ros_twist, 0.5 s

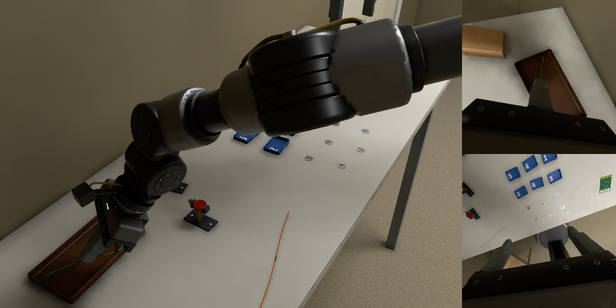R 506 100 316, 0 0 -100, 0 -100 0, 110. L 617 668 45, 35 49 -80, 88 -47 10, 0. Camera 61 931 661, 54 -60 -59, -74 -67 0

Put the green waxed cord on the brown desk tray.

right_twist: {linear: {x: 0.000, y: 0.000, z: 0.000}, angular: {x: 0.00, y: 0.00, z: 0.00}}
right_gripper: {position: 0.110}
left_twist: {linear: {x: 0.015, y: 0.006, z: -0.001}, angular: {x: 0.01, y: 0.00, z: -0.18}}
left_gripper: {position: 0.000}
